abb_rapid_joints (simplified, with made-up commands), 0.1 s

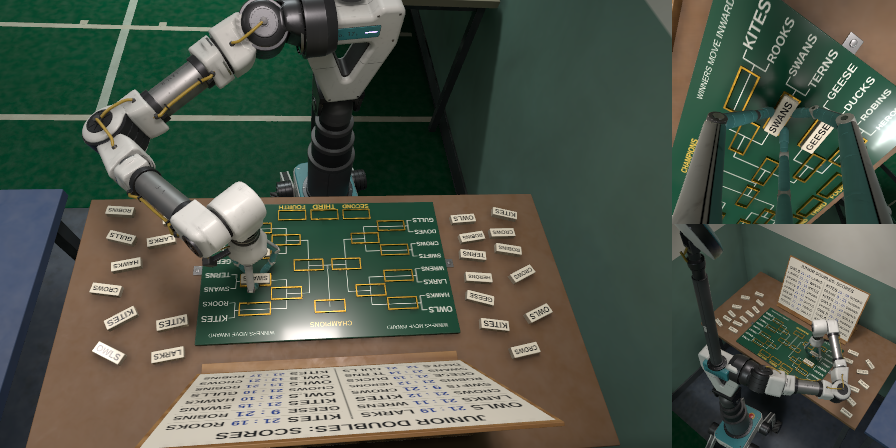R joints 57 64 -45 107 -104 101 44, 493 -313 829, 1 1 -100, -99 16 -1, 27, tips 0 -22 200, 16 10 199, -16 10 199. Torso joints 270. Base. Camera 887 -286 1743, -47 18 -87, 23 97 8
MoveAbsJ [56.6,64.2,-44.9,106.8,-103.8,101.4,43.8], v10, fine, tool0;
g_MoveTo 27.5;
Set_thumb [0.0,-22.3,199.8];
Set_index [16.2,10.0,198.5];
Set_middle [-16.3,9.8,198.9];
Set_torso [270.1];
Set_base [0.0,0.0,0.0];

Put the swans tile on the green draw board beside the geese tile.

MoveAbsJ [56.5,64.2,-44.9,106.8,-103.8,101.2,43.8], v10, fine, tool0;
g_MoveTo 24.7;
Set_thumb [0.0,-23.3,199.8];
Set_index [16.2,10.0,199.6];
Set_middle [-16.3,9.8,199.9];
Set_base [-0.1,0.0,0.0];
